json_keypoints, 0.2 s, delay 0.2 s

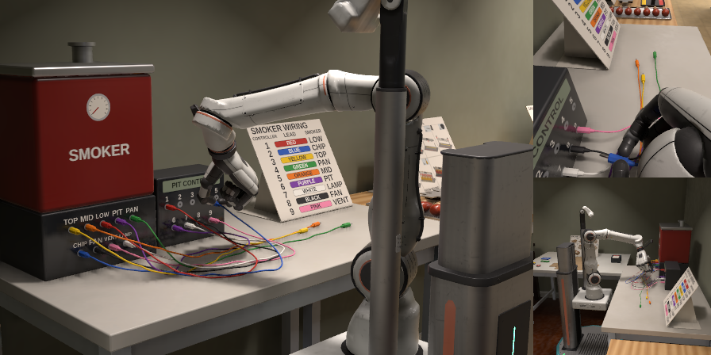R 548 49 112, 54 12 -84, -17 -96 -24, 0, tips 25 52 154, 26 79 156, 9 64 89, -15 61 79, -31 59 72. Base. Camera -844 1197 522, 71 -68 -18, -69 -72 0
{"arm": {"points": [484.1, 35.5, 212.0, 550.1, 58.9, 114.1, 546.8, 39.8, 109.3], "thumb": [24.8, 52.2, 154.2], "index": [26.2, 78.8, 156.1], "middle": [9.5, 64.2, 88.9], "ring": [-14.7, 61.1, 79.3], "little": [-31.1, 59.3, 72.1]}, "base": [0.0, 0.0, 0.000]}

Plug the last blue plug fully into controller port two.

{"arm": {"points": [522.6, 52.9, 195.6, 587.2, 87.1, 99.9, 586.3, 67.9, 94.4], "thumb": [25.8, 60.2, 150.3], "index": [27.6, 71.0, 152.4], "middle": [9.5, 64.2, 89.6], "ring": [-15.1, 61.5, 79.0], "little": [-30.3, 59.3, 72.0]}}
